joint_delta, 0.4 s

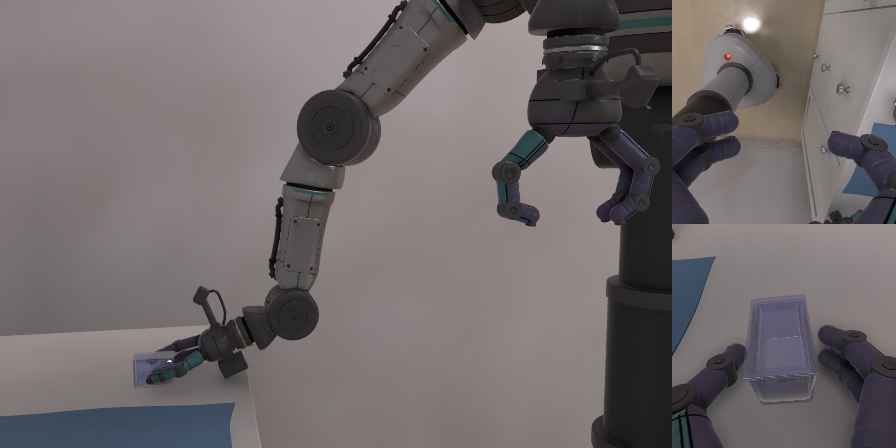R joints 26 46 60 43 -25 59 90, 236 -504 16, 66 -66 -37, -71 -71 0, 39, tips 0 -26 96, 8 24 97, -8 24 96. L joints 105 5 55 85 111 60 25, 348 12 233, 0 1 -100, 72 -70 -1, 44, tips 0 28 84, 8 -27 85, -8 -27 85. Torso joints 481. Camera 812 160 294, -81 -57 -12, -57 82 -1

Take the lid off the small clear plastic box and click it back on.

R504512499529500517492509t500494500i500507500m500507500 L500500500500500500500499t500500500i500500500m500501500
